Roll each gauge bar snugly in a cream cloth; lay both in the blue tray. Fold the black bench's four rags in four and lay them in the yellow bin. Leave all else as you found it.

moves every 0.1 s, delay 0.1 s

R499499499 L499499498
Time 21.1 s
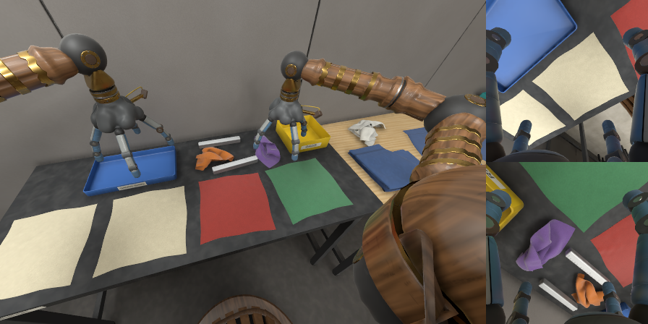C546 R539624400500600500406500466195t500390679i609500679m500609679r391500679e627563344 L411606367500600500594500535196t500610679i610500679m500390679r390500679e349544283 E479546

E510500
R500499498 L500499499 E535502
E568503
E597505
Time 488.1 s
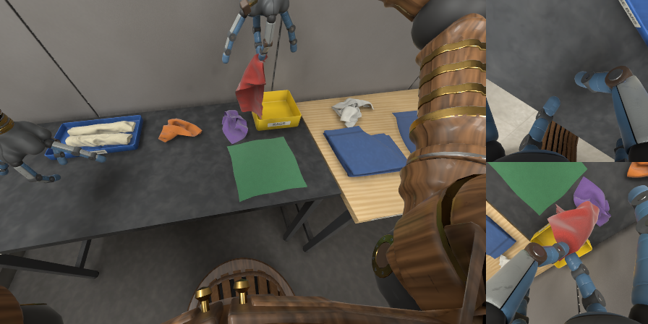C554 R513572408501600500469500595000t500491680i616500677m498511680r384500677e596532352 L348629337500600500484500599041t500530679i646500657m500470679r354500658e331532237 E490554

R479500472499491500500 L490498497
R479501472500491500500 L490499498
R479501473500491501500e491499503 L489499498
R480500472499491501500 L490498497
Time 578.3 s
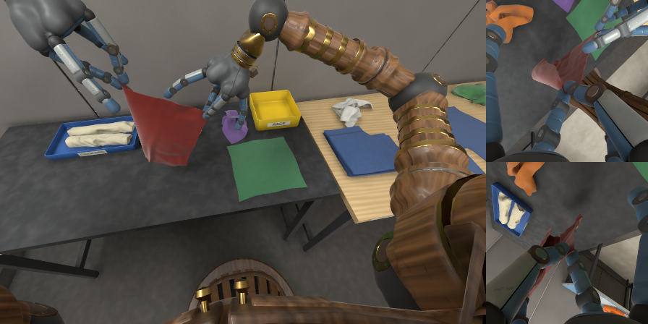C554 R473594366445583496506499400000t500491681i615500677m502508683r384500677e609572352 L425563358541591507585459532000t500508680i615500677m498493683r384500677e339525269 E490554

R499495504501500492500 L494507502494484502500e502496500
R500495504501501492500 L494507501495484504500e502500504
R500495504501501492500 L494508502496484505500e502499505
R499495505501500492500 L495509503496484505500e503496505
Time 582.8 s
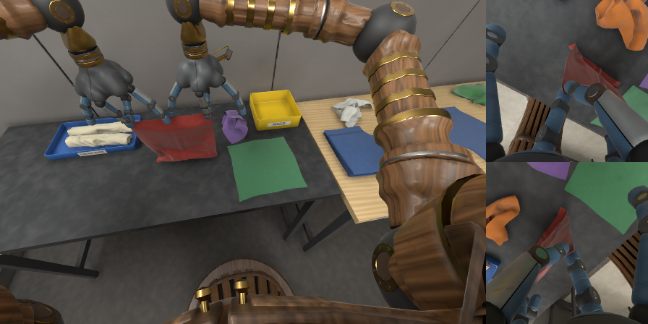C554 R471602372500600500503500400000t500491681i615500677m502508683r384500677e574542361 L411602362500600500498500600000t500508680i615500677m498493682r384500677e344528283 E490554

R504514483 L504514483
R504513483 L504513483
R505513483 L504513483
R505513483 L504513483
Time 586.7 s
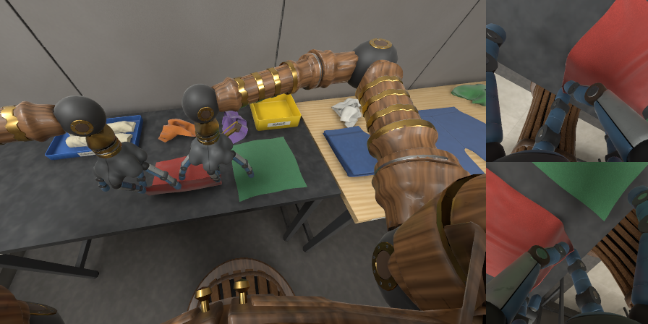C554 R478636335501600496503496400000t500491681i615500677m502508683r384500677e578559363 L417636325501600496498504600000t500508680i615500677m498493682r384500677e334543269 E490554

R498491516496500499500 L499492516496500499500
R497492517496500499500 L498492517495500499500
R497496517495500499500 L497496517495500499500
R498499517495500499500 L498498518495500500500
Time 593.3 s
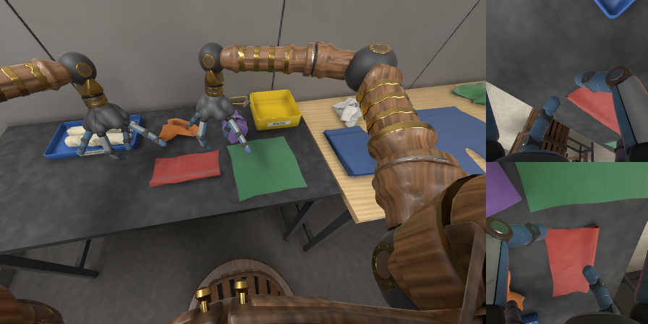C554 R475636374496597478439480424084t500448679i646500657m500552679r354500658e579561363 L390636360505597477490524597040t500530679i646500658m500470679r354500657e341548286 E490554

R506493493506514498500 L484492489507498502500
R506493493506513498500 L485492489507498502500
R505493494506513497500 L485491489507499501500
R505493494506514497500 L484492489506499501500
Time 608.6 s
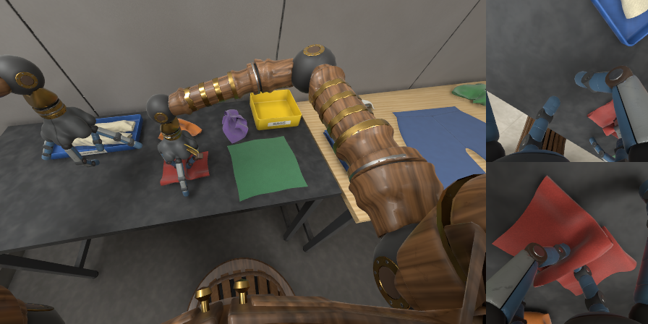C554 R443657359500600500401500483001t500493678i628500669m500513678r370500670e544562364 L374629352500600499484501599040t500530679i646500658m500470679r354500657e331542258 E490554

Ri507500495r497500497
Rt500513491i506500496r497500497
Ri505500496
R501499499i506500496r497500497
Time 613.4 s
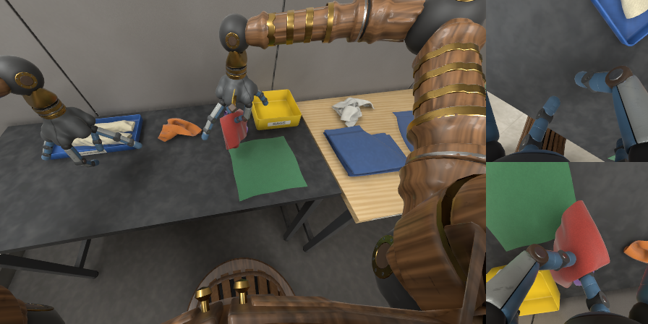C554 R495619382500600500436500577000t500505669i640500660m501520682r360500660e595534354 L373629352500600499484501599040t500530679i646500658m500470679r354500657e331542258 E490554

R505500500500502500500
R509500502500503500500
R513500503500503500500
R516501503500504500500
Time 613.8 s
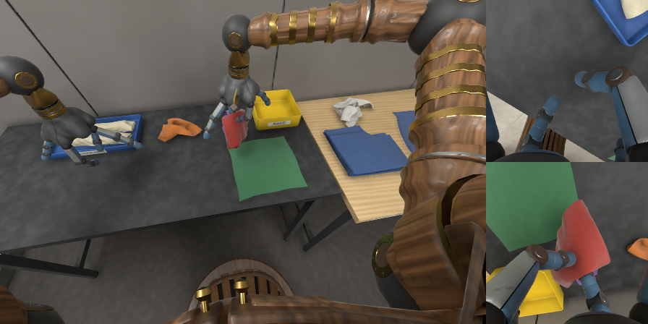C554 R498620383500600500438500579000t500505669i640500660m501520682r360500660e597535353 L374629352500600499484501599040t500530679i646500658m500470679r354500657e331542258 E490554

R519501504500505500500
R520501505500506500500e511499495
R520501505500506500500
R519501505500505500500
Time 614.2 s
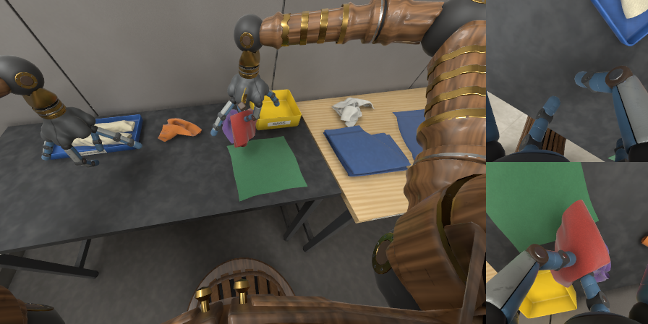C554 R505620385500600500445500584000t500505669i640500660m501520682r360500660e602535351 L373629352500600499484501599040t500530679i646500658m500470679r354500657e331542258 E490554

R519501505500505500500
R520501505500506500500
R520501505500506500500e511499494
R520500505500505500500
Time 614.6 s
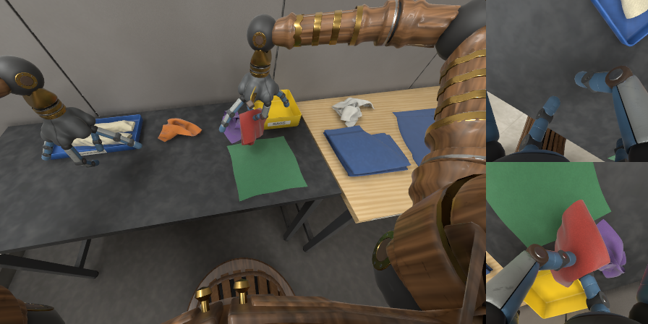C554 R515621388500600500453500588000t500505669i640500660m501520682r360500660e610535347 L373629352500600499484501599040t500530679i646500658m500470679r354500657e331542258 E490554

R520500505500505500500
R520501504500506500500
R520501505501506500500
R519501505501505500500
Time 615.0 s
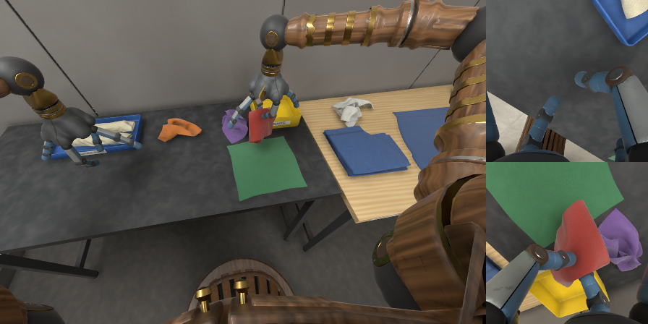C554 R522622390500600500460500592000t500505669i640500660m502520682r360500660e614535344 L373629352500600499484501599040t500530679i646500658m500470679r354500657e331542258 E490554

R519501504500505500500e507500495
R519501505500506499500e508498494
R520501505500506499500e508501495
R520502505500506500500e509501494
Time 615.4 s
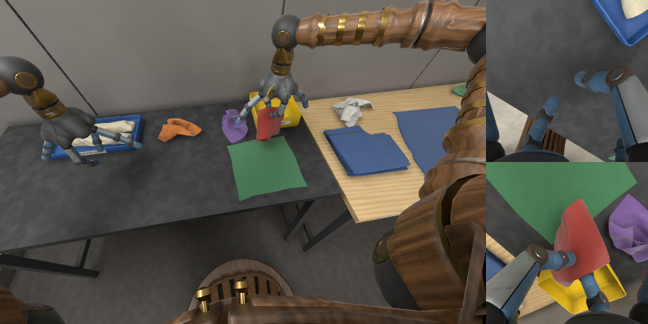C554 R530622393500600500468500595000t500505669i640500660m502520682r360500660e619534341 L373629352500600499484501599040t500530679i646500658m500470679r354500657e331542258 E490554

R519502505500506500500
R519503506500505500500
R518505507500504500500
R516507508500504500500
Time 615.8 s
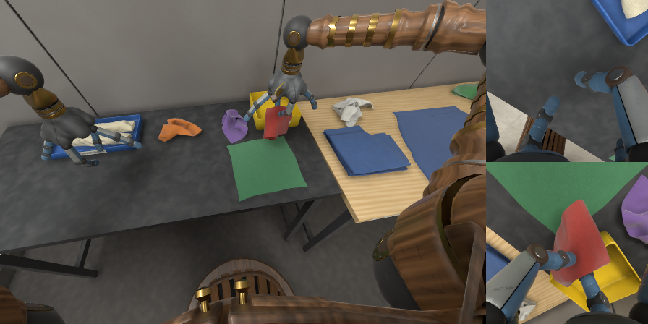C554 R539624396500600500477500597000t500505669i640500660m502520682r360500660e624536338 L373629352500600499484500599040t500530679i646500658m500470679r354500657e331542258 E490554

R515508508500504500500
R514509509501503500500
R511509511501503500500e499506503
R508509513500503499500e495506506
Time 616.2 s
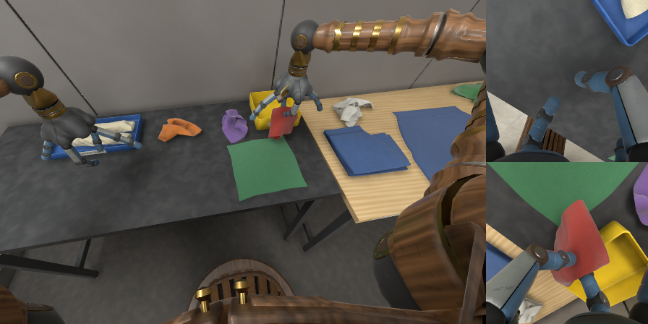C554 R545628400500600500481500598000t500505669i640500660m502520682r360500660e626538337 L373629352500600499484501599040t500530679i646500658m500470679r354500657e331542258 E490554

R505508516499502499500e491507509
R502507517
R499505517499500500500
R497504517499500500500
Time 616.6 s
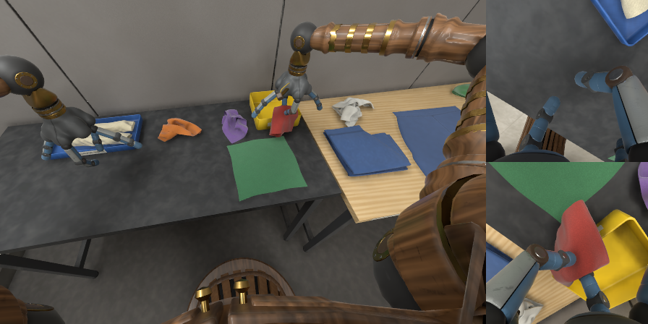C554 R546632408500600498484502599000t500505668i640500660m502520682r360500660e622542341 L373629352500600499484501599040t500530679i646500658m500470679r354500657e331542258 E490554

R497504518499500500500
R497505518499500499500
R498505517498500499500e482507513
R497505517e482508513
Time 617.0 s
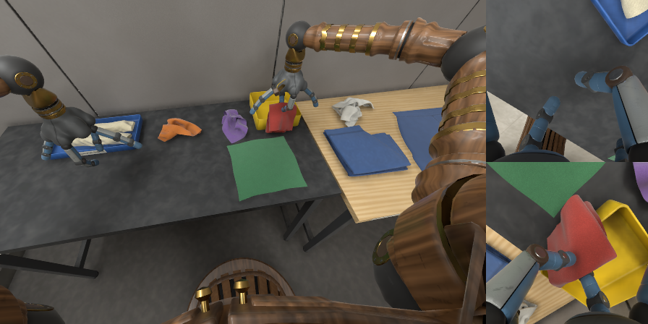C554 R545634416501600495484505599000t500505669i640500660m502520682r360500660e618545345 L373628352500600499484500599040t500530679i646500658m500470679r354500657e331542258 E490554

R497506517499500500500e482511513
R498508517498500499500e480511513
R498508517498500499500e478512514
R497507517498500499500e477511513
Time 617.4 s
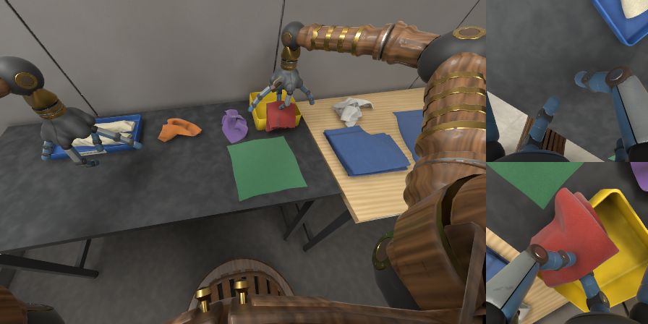C554 R544638424502600491484509598000t500505668i640500660m502520682r360500660e610549350 L373629352500600499484500599040t500530679i646500658m500470679r354500657e331542258 E490554

R497508516498500500500
R497508516498500500500
R498508516498500499500
R498509516498500499500
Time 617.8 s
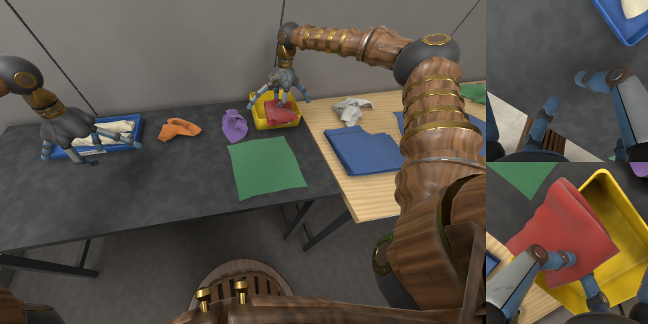C554 R542641431502599487484513598000t500505668i640500660m502520682r360500660e602553355 L373628352500600499484500599040t500530679i646500658m500470679r354500657e331542258 E490554

R498510516498500499500
R498510515
R498511514499500499500
R498510514498500499500
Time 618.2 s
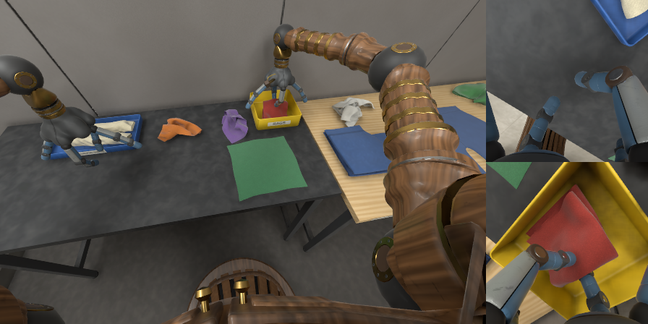C554 R541646438503599483484517597000t500505669i640500660m502520682r360500660e592559359 L373628352500600499484501599040t500530679i646500658m500470679r354500657e331542257 E490554

R498509513498500499500
R499507510
R500505506500500500500
R500503503500500500500
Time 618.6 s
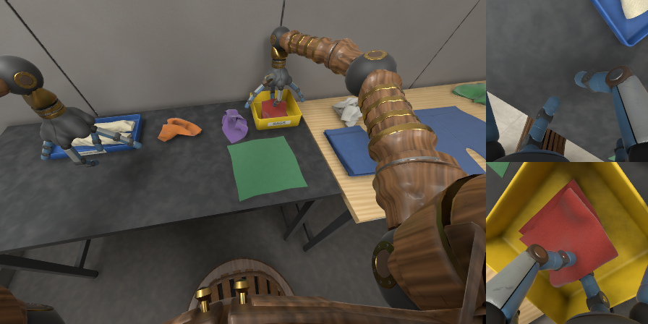C554 R540650444503598480484520597000t500505669i640500660m502520682r360500660e581565362 L373628351500600499484501599040t500530679i646500658m500470679r354500657e331542257 E490554

R500501501
hold
hold
hold
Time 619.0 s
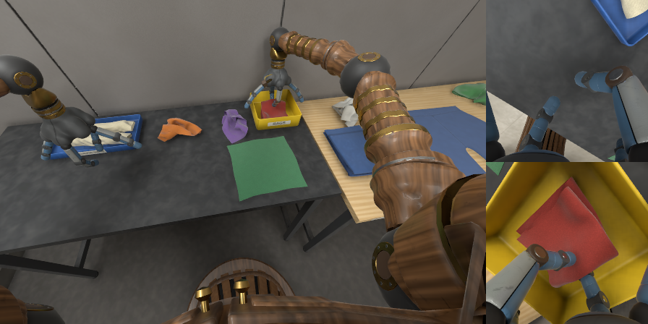C554 R540651445503598480484521597000t500505669i640500660m502520682r360500660e578566363 L373628351500600499484501599040t500530679i646500658m500470679r354500657e331542257 E490554

R501499499t500480510i502500500m498494496r498500500e493499501
R501498500501500501500t500468512m498499495e495498501
R501497501502500501500t500462511m498507495
R501497500503500500500t500474503i503500498m500516499r497500498
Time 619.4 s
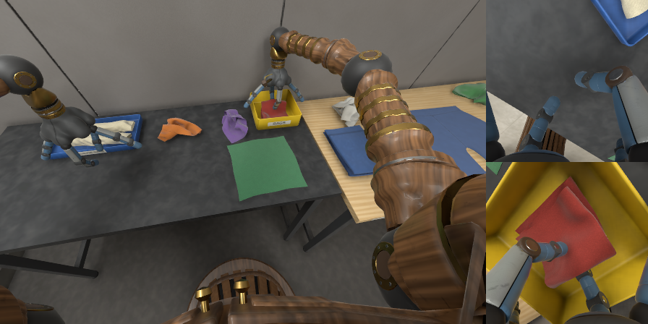C554 R540650445503598481484519597024t500475680i643500660m500518677r357500660e578564363 L373628351500600499484501599040t500530679i646500658m500470679r354500657e331541257 E490554

R500498500503500500500t500486499m500519501
R501498500502500501500t500490498m500519502
R502498500502500501500t500491499m500516501
R501498500503500501500
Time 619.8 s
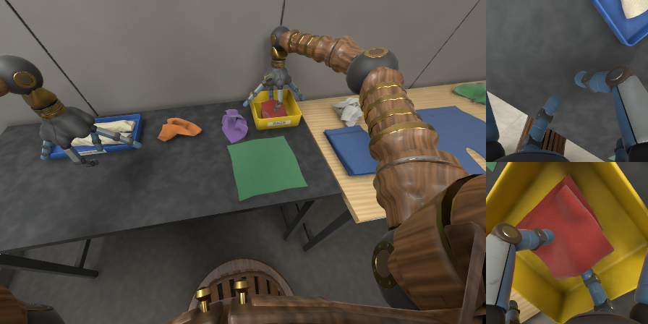C554 R540649446503599485484516597064t500458679i646500658m500541678r354500658e581563362 L373628351500600499484501599040t500530679i646500658m500470679r354500657e331541257 E490554

R500497500
R501497500502500500500
R501498501503500501500m500502501
R501498501
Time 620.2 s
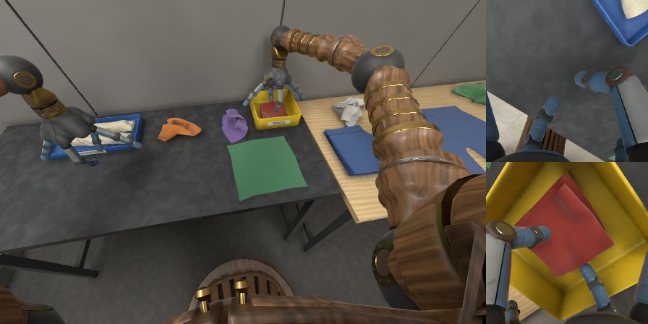C554 R539649447502599488484512598071t500454679i646500658m500545678r354500658e583562362 L373628351500600499484501599040t500530679i646500658m500470679r354500657e331541257 E490554

R501498500502500501500
R500498500502500500500
R500498500502500500500
R500498500503500501500m500499500
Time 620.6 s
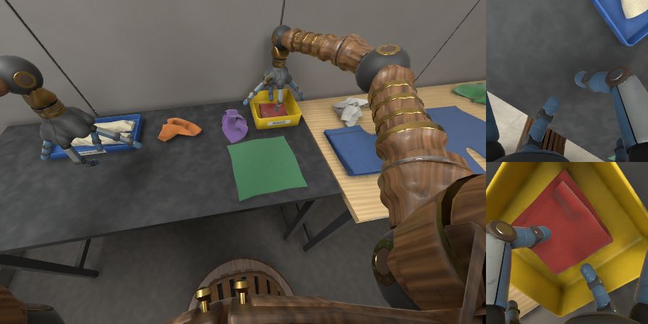C554 R539648448502600491484509598072t500454679i646500658m500546679r354500658e585561361 L373628351500600499484501599040t500530679i646500658m500470679r354500657e331542257 E490554

R501498500
R502497500502500500500
R500498500502500500500
R500498500502500501500
